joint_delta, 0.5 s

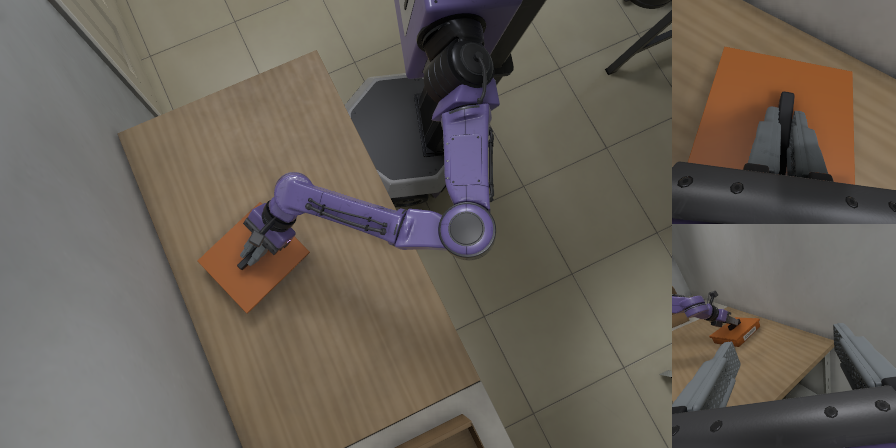R joints 140 78 35 125 21 -25 83, 497 -145 292, 45 89 -9, 89 -45 2, 94. L joints 110 90 51 117 13 73 66, 513 497 72, 57 44 -69, 61 -79 0, 13. Torso joints 706. Base. Camera 345 643 1118, -3 -18 -98, -99 12 0

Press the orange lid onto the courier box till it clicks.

R502502498501497499502500 L512506510503522515468487
